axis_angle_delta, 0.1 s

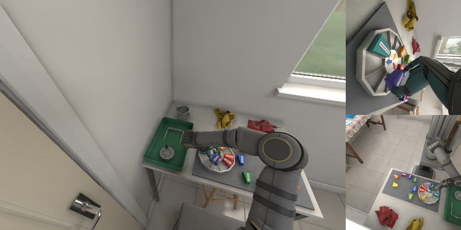R 415 68 74, -29 -52 -80, 87 -49 0, 30, tips 12 10 104, 12 67 105, 5 38 53. Base. Camera 19 183 703, 70 21 -69, 29 -96 0

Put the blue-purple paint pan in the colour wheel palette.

position: -0.5 2.3 -0.2; rotation: 0.38 0.07 -0.92 1.2; gripper: 1.5; thumb: 0.1 1.6 -0.2; index: 0.2 -1.5 -0.2; middle: 0.0 0.0 0.0
base: 0.0 0.0 0.0
